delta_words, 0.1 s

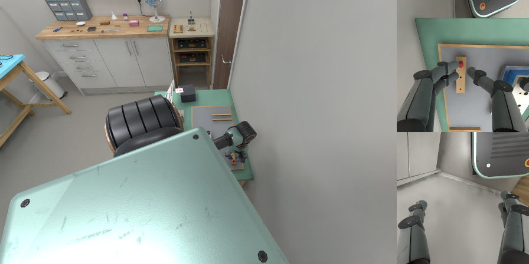R 233 1055 -257, 4 100 -2, -41 4 91, 126, tips 0 -75 146, 12 74 147, -12 74 147. L 192 747 370, 0 100 -1, -100 0 -1, 14, tips 0 16 145, 12 -15 146, -12 -15 146. Base. Head 65 54. Camera 1682, 0 81 59, 100 0 0

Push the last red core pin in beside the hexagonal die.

R right 0 tipaway 0 L down 8 away 1 tipaway 0t500500500i500500500m500500500 B500500500
